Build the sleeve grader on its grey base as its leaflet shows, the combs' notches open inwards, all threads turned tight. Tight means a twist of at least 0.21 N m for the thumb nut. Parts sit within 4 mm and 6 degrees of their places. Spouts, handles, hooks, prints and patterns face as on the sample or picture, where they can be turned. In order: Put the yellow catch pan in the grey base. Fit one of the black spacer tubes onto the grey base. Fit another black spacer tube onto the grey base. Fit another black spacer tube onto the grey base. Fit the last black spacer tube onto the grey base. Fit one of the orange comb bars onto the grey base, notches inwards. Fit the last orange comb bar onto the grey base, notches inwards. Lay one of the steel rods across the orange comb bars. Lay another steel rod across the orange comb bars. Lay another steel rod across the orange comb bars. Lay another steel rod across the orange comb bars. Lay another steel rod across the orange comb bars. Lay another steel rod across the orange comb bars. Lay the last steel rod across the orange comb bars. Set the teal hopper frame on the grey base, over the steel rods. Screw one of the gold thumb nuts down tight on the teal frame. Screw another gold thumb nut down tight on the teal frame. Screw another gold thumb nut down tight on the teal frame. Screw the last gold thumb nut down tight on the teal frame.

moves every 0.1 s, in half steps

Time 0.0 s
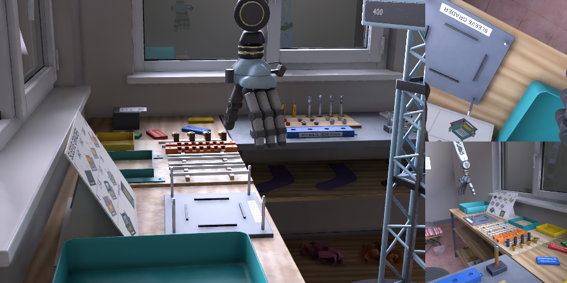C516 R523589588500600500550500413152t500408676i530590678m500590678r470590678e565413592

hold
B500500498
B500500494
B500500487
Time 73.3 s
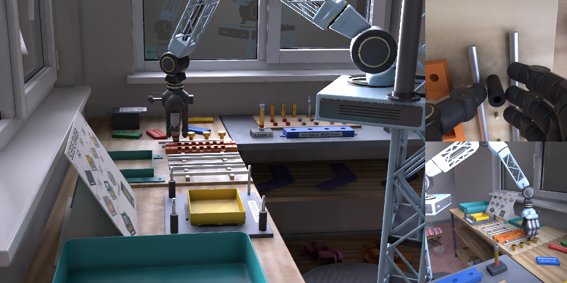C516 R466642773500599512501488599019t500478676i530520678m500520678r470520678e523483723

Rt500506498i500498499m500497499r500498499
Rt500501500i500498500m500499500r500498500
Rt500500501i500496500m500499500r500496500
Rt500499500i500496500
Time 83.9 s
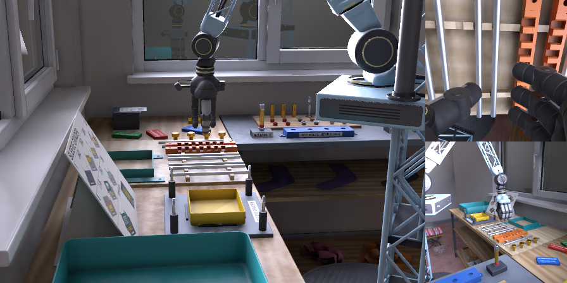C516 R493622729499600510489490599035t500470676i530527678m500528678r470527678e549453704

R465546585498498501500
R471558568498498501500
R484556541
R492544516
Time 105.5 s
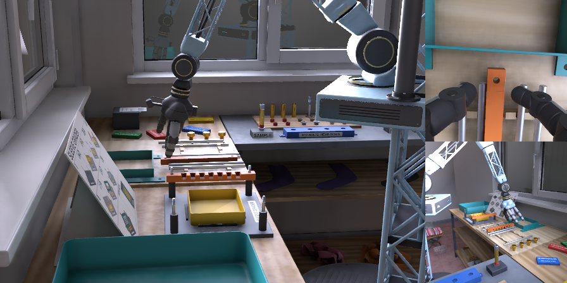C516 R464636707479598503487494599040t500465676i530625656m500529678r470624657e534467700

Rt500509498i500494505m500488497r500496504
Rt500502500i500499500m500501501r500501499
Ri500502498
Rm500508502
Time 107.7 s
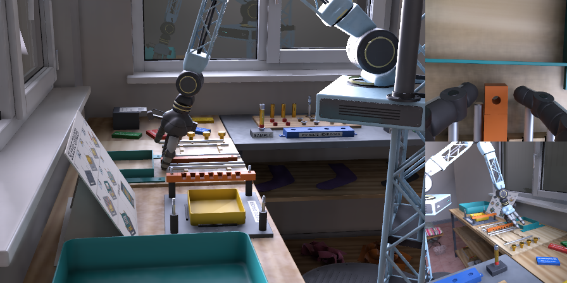C516 R461646707469595507490490599040t500467676i530625656m500530678r470625657e527474695

Rt500511500m500489500
Rt500512500m500488500
Rt500502500m500498500
Rt500502499i500497503m500496498r500498502
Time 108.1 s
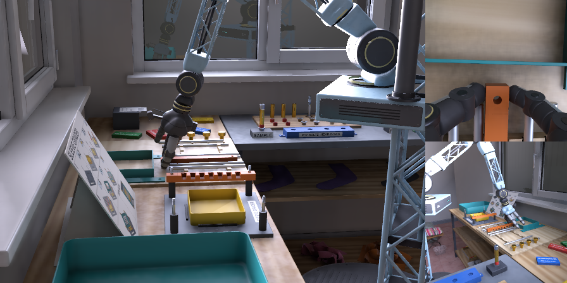C516 R461646707469595507490490599024t500475676i530625656m500523679r470625657e527474695

Rt500504498i500493506m500492496r500493506
Ri500493506m500492497
Rt500506499i500492506m500492498r500492506
Ri500492506r500492506
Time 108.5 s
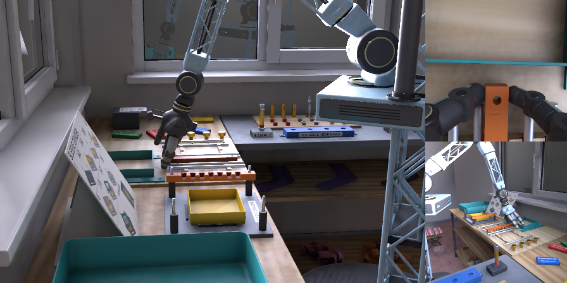C516 R461647707469595507490490599022t500476676i530617663m500521678r470616664e527474696

Ri500492506r500492506
Rt500505498i500492505r500492505
Ri500492505r500492505
R503492501i500492505r500492505
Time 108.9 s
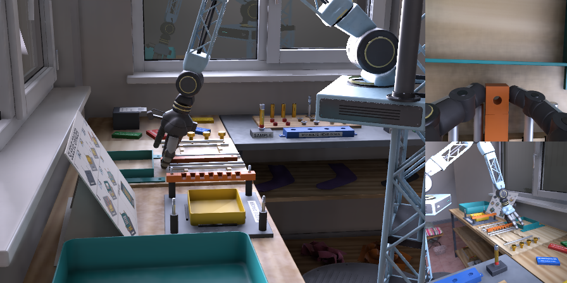C516 R461646707469595507490490599022t500476676i530607670m500521678r470607670e527474696

R503476501498500501500i500492505r500492505
R505456502496500500500i500492505r500493504
R510438503496498500500
R514430503496498500500
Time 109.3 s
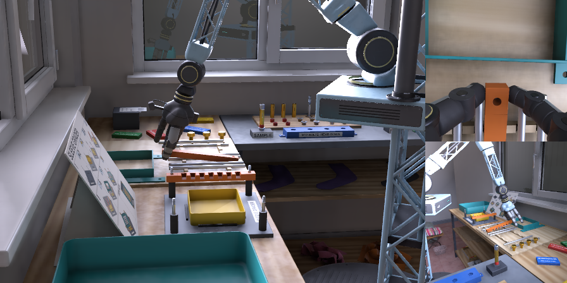C516 R462637708469595504489492599022t500476676i530599675m500521678r470599675e532468699

R520428503495498498500
R525430503495498498500r500498501
R528432506496498500500
R534434504
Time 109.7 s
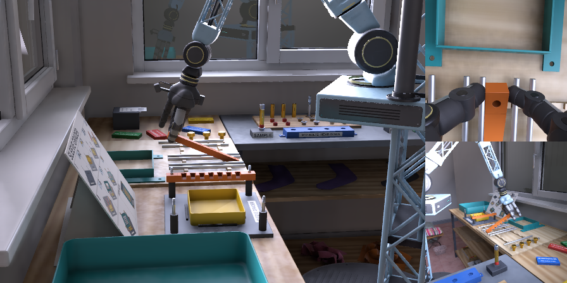C516 R467623708469595501488495599022t500476676i530598676m500521678r470598675e544458704

R537438507497500499500
R538444504
R535454505e549466510
R525470503e535478507
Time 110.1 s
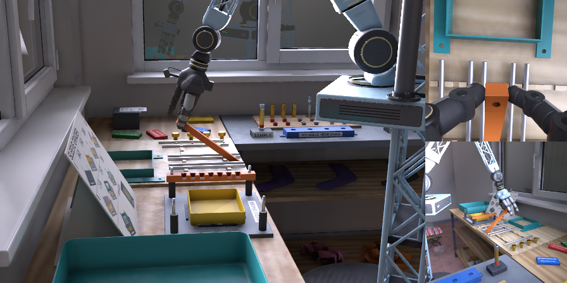C516 R475612709469595500488496599022t500476676i530598676m500521678r470598675e556449705

R512486502e517490504
Re504498500
hold
hold
R510488503
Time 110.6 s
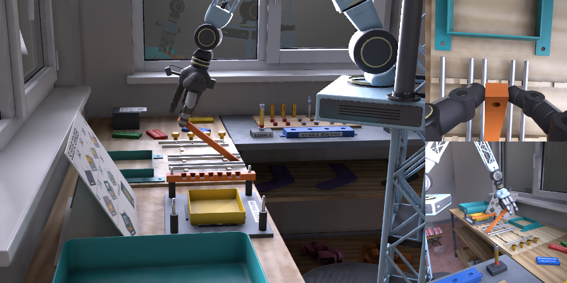C516 R476612709470595500488496599022t500476676i530598676m500521678r470598675e558448706

R523474504
R541460505
R552454505
R556456505500500496500
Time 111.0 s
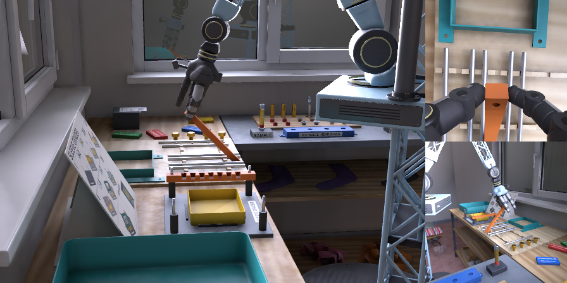C516 R482605710469595500488496599022t500476676i530598676m500521678r470598676e567442706

R561458506501500493500
R561462508502500488500
R561468508502500488500
R556476510500500489500
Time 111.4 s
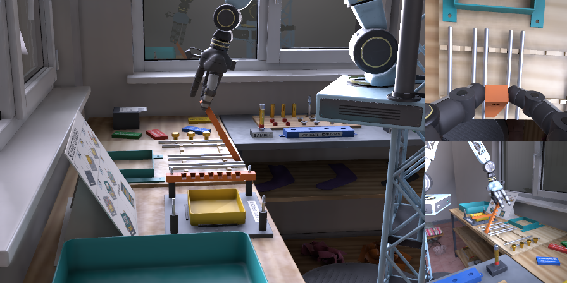C516 R495597711475597501488495599022t500476675i530598676m500521678r470598676e580437704

R552482507500500489500
R551486508500500489500
R550490506503500490500
R548494506503500490500
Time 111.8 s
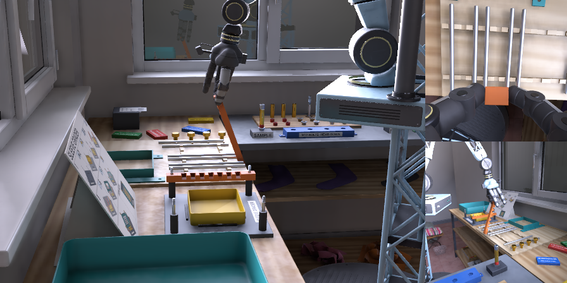C516 R505594713481598502488496599022t500476675i530598676m500521678r470598676e588434703

R548498506501500491500
R551500508500500489500
R551502508501500491500
R545504505501500491500
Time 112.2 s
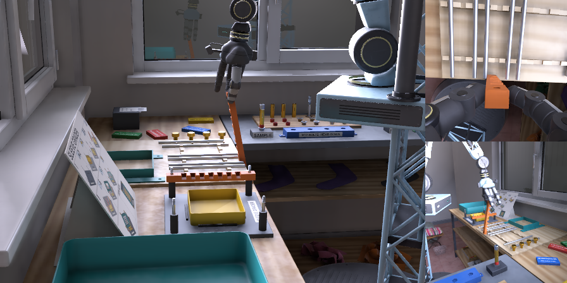C516 R515593714487599502487496599021t500477675i530598676m500521678r470598676e594432703

R536504505501500493500
R521504504
hold
hold
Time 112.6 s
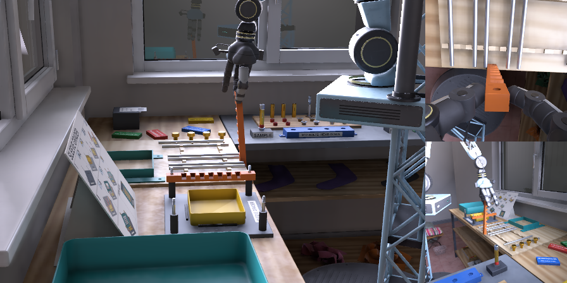C516 R521593715489599503487496599021t500477675i530598676m500521678r470598676e597432702

hold
Rt500507498i500501499m500488496
Rt500508498i500500499m500486495
R498494501r500499500
R498480501i500497501m500486495
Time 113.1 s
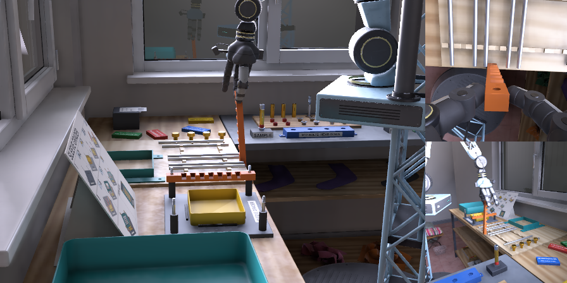C516 R520592715490599503487496599021t500476675i530597675m500521678r470597676e597432702

R496462502r500499500
R493452505t500509497r500498501
R479460513
R463474521501500502500
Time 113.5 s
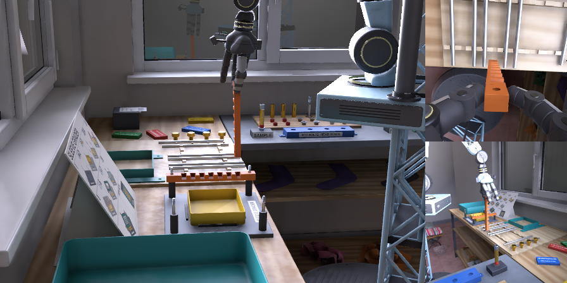C516 R518584716489599503487496599021t500476676i530595676m500521678r470595676e603431702

R444488531500500504500
R431494539500500506500
R426498541500502506500
R424500542500502506500
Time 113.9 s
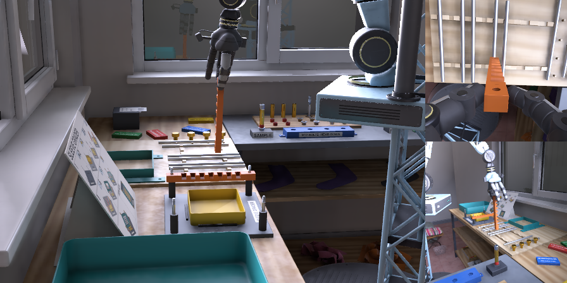C516 R506584723486599503488495599021t500476676i530595676m500521677r470595677e595432704

R427498543499500509500
R427498543499500509500
R427498543501500508500
R424500542501500508500
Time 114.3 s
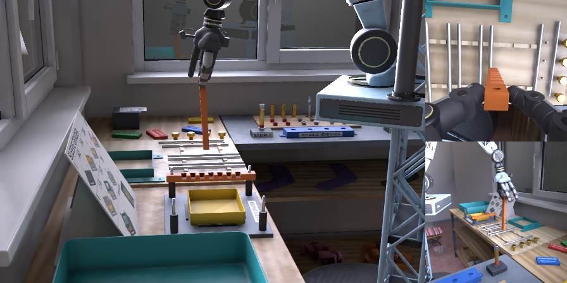C516 R489584733481598503488495599021t500476676i530595676m500521678r470595677e584435708

R425498543501500508500e456518529
R427498543499502509500
R427498543499502509500
R426498541501500508500
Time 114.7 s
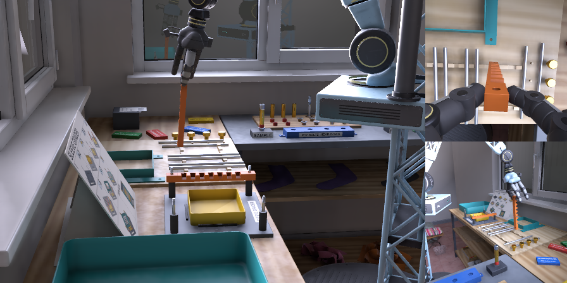C516 R473584741476597503489495599021t500476676i530595676m500521678r470595677e575440713

R428500540501500508500
R431504539501502508500
R442518528499502507500
R452530515500500506500
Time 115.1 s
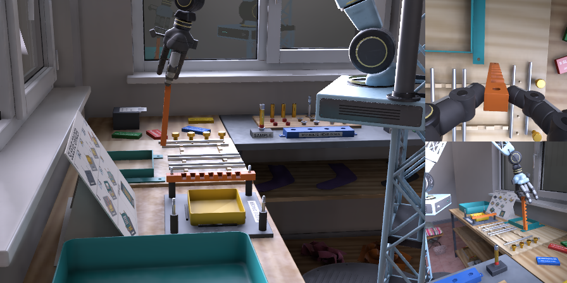C516 R460586748473596503490494599021t500476676i530595676m500521677r470595677e565445718

R469532504
R482524499500500504500
R492512497
hold
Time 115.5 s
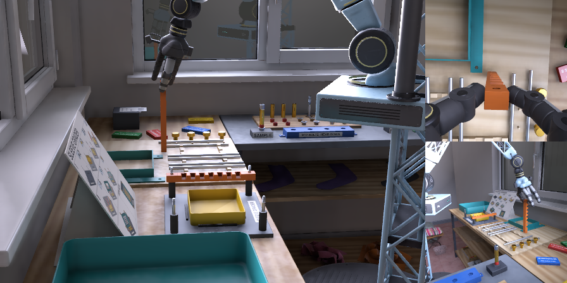C516 R456591748471596502490494599021t500476676i530595676m500521678r470595677e560448720

hold
R502498499
hold
R501502502
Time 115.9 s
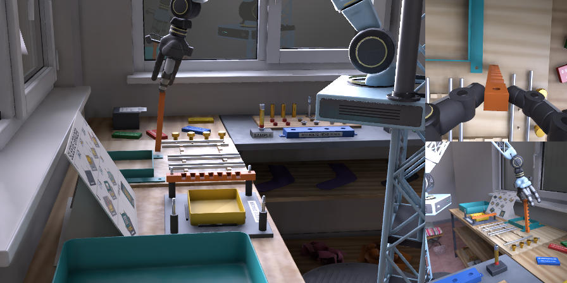C516 R456591748470595503490494599021t500476676i530595676m500521677r470595677e560448720

R500508500498498501500
R505512502496496500500
R517510504
R532504504
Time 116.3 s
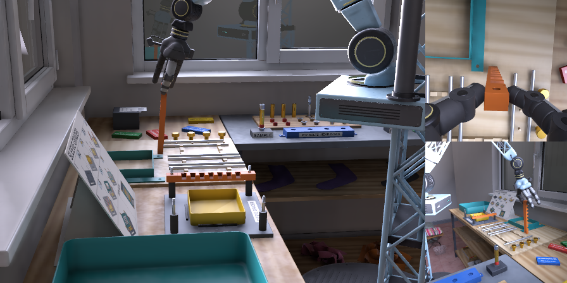C516 R457593748471596500488496599021t500477675i530595676m500521677r470595677e560449723

R546504503498500501500
R557508507
R568512509
R575518509
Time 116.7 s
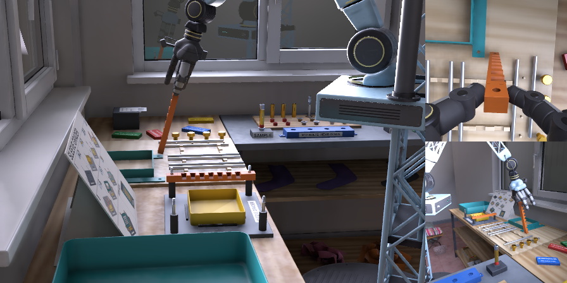C516 R470595750470595500488497599021t500476676i530595676m500521677r470595677e566446724

R579524509
R579530509
R577536508
R573540509
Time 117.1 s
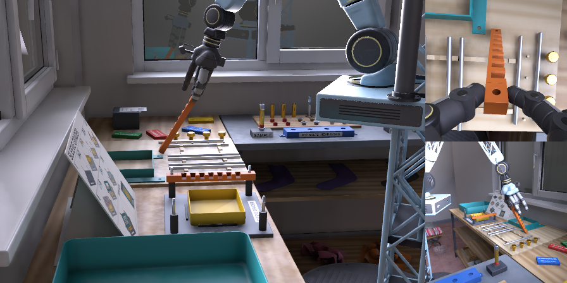C516 R486601751470595500488496599021t500477675i530595676m500521677r470595677e573443728

R570546508
R568550507
R565554506
R561558508
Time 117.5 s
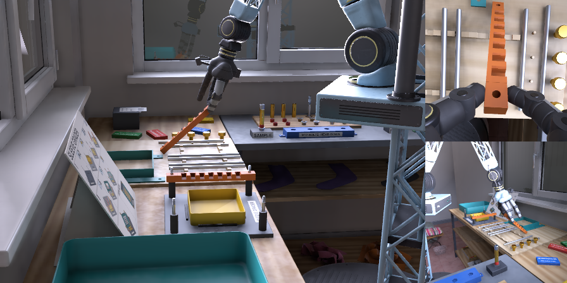C516 R498610753470595500488496599021t500476676i530595676m500521677r470595677e575444735

R557564507
R551566508
R545568505
R538564504
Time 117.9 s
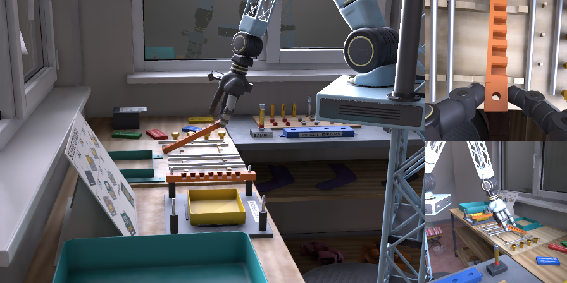C516 R509624754470595500488497599021t500476676i530595676m500521677r470595677e573451749

R529558503
R523552504
R519550503
R516548502
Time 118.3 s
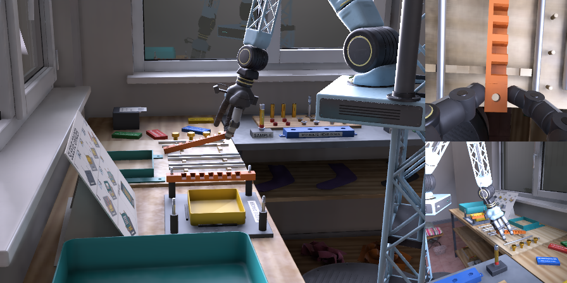C516 R514636755470595499488497599021t500476676i530595676m500521677r470595677e570459760

R513548501
R509544501
R506536500
R503524501
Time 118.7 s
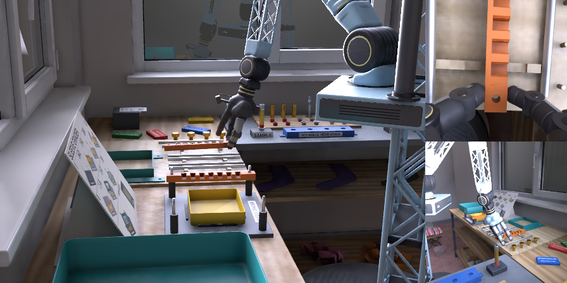C516 R516644755470595499488497599021t500476676i530595676m500521677r470595677e566466767

R502510499
hold
Rm500487496
hold
Rt500507497m500490497
Rt500502499m500497499
Rt500499500m500500499
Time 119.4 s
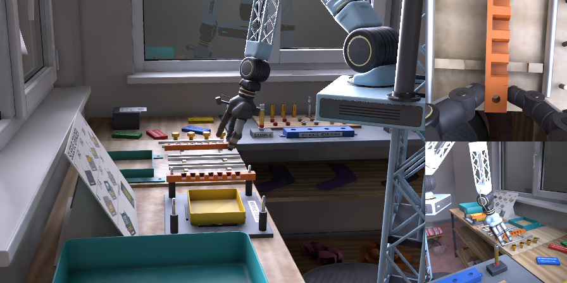C516 R516645755470595500488497599023t500476675i530595676m500522678r470595677e565468768

Rm500501500
Rt500499500
Rt500499500m500501500
Rt500497500m500503500
Rt500492500i500510495m500507500r500510495
Rt500493500i500517491m500507500r500517491
Ri500517490r500518489
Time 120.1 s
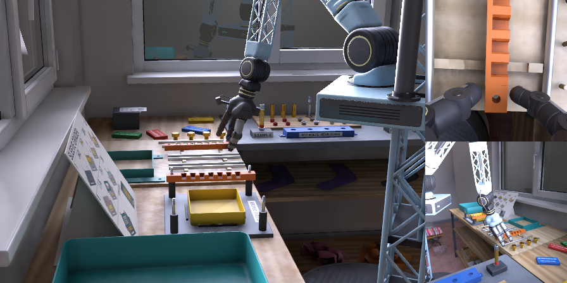C516 R516645755470595500488497599035t500469676i530603672m500528678r470603673e565468768

Ri500516489r500515490
Ri500514490r500512491
Ri500511492r500511491
hold
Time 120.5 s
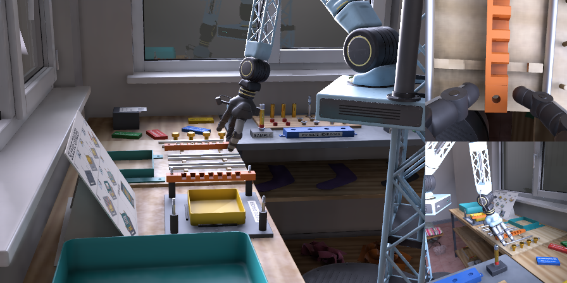C516 R516645755470595500488497599040t500467676i530622659m500530678r470620661e565468768

R500498500i500502498
R500486500i500501499r500502498
R500474500i500503497
R500466500
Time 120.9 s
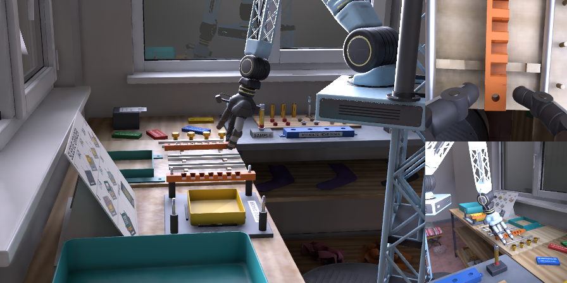C516 R516644755470595500488497599040t500467676i530622660m500530678r470624657e566465766

R502468499
R500480500
R502492499
hold
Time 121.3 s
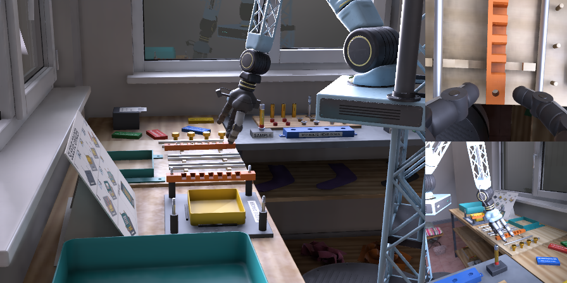C516 R516638755470595500488497599040t500467676i530622659m500530678r470624657e569461763

hold
hold
Rt500497501i500502498m500503501r500499501
Rt500483505i500495504m500516504r500491507
Rt500461506i500486510m500539505r500479515
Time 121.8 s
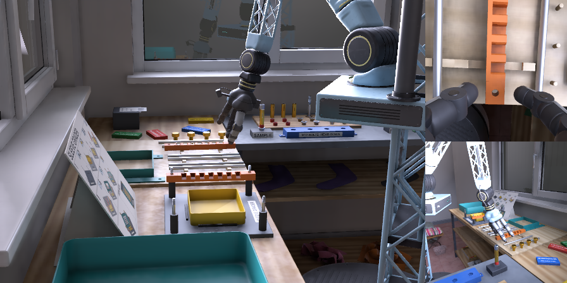C516 R516638755470595500488497599048t500464677i530620661m500535679r470622659e569461763

Rt500447500i500478514m500546501r500473517
Rt500455496i500482511m500543496r500475514
Rr500484508
Rt500487496m500514497
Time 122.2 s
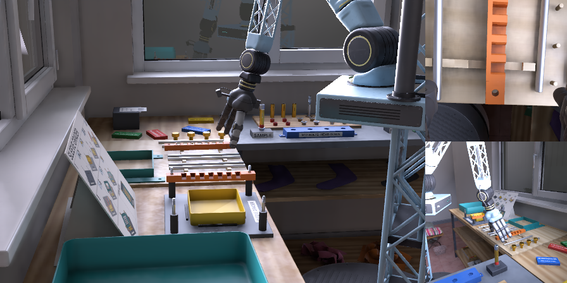C516 R516638755470595500488497599149t500413678i530592679m500586679r470594676e569461763

Rt500494498
Ri500505497
R497492499t500502499i500497498m500496500r500495501
R494480500499500498500t500507500i500493498m500492500r500492501
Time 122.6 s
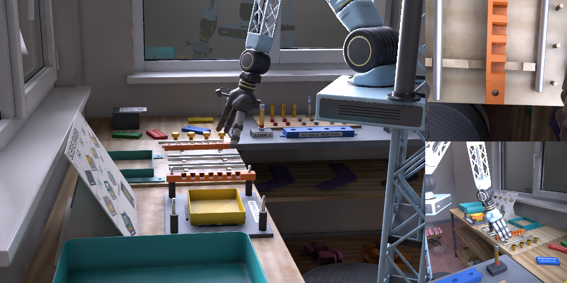C516 R516638755470595500488497599152t500407676i530590680m500591678r470591678e569461763

R487474499500500496500t500510499i500490497m500490499r500490500
R474478495501500493500t500510499i500493497m500490499r500490499
R464480495503500490500t500509499i500493499m500490499r500490499
R459482495502500488500t500508500i500492500m500490500r500490500
